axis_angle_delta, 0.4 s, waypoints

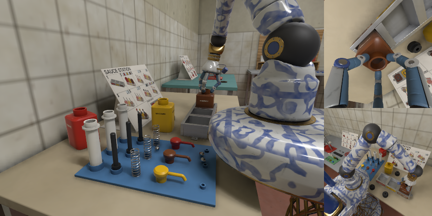R 299 -408 141, 18 5 -98, 92 33 19, 46, tips 0 -31 146, 27 15 146, -26 16 146. Base. Camera 186 525 314, 35 -89 -29, -93 -36 -2

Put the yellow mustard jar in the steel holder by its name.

position: 2.2 4.1 4.5; rotation: -0.30 0.95 -0.05 1.6; gripper: 5.9; thumb: 0.0 -0.7 0.0; index: 0.5 0.3 0.0; middle: -0.7 0.4 0.0
base: 0.0 0.0 0.0
